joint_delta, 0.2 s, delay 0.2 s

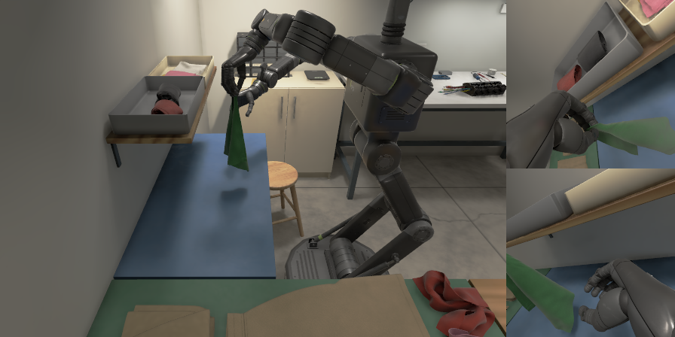R joints 71 65 -90 114 69 -11 77, 465 -125 1040, 0 87 -50, 100 0 -1, 22, tips 15 28 124, 21 65 125, 4 66 125, -13 66 122, -28 68 109. L joints 118 14 -100 95 77 -101 86, 482 59 1193, -3 28 -96, -96 -27 -5, 0, tips 15 -43 123, 21 -57 125, 5 -54 125, -13 -51 121, -28 -53 109. Torso joints 370. Base. Camera 430 1033 1538, -1 -84 -55, -100 1 0

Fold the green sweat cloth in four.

R449478604568291313674500t500501500i500500500m500500500r500500500l500499500 L505448474393571463554500t501492496i499506497m500502499r500500500l500500500 B500500500
